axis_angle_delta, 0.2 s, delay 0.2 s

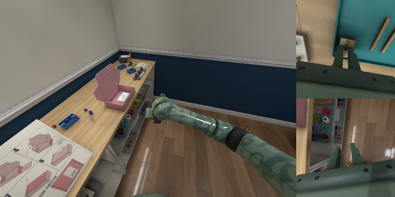R 488 -47 120, 46 11 -88, 0 -99 -12, 26. L 117 691 30, -2 -5 -100, 93 -36 0, 12. Base. Head -2 43. Camera 143 -3 593, 73 -2 -68, -3 -100 0

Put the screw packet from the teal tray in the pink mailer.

right position: 0.1 0.0 0.0
left position: 1.7 -0.4 -0.2; rotation: -0.60 -0.75 -0.26 0.3; gripper: 1.3
base: 0.0 0.0 0.0
head: 0.2 0.0
